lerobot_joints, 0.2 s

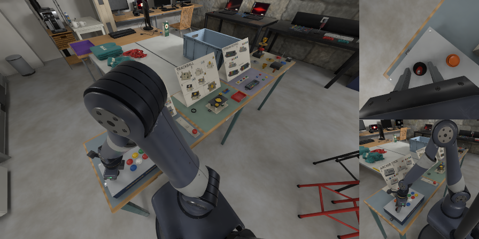R joints -41 30 114 23 21 135, 342 284 76, 13 29 -95, 91 -41 0, 47. Torso joints 510. Camera 7 115 711, 55 -33 -76, -51 -86 0
{"j1.pos": -40.8, "j2.pos": 30.0, "j3.pos": 113.5, "j4.pos": 22.6, "j5.pos": 20.6, "j6.pos": 134.9, "grip.pos": 43, "t1.pos": 509.8}

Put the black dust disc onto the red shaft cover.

{"j1.pos": -40.4, "j2.pos": 24.7, "j3.pos": 112.6, "j4.pos": 18.0, "j5.pos": 26.4, "j6.pos": 139.2, "grip.pos": 43, "t1.pos": 509.9}
